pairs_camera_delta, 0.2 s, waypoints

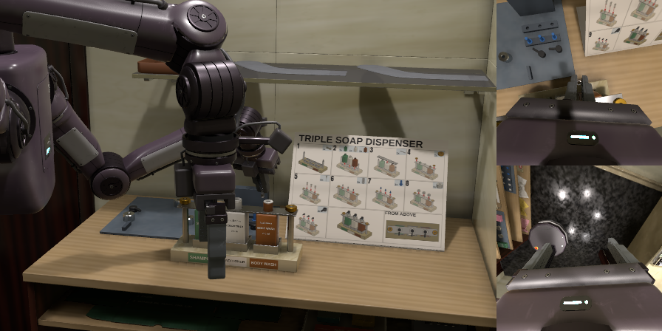R -48 108 902, -1 96 28, 16 28 -95, 110. L 37 54 1786, 21 72 66, 90 12 -42, 8. Base. Camera 721, 1 -96 -28

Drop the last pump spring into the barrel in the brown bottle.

R: position x=+0 y=+0 z=+0 rotation rx=+0.1 ry=+0.0 rz=+0.0 | L: position x=+2 y=-4 z=-49 rotation rx=+0.1 ry=-3.9 rz=-1.0 grip=-1 | base forward=+0 left=+0 turn_left=+0.0
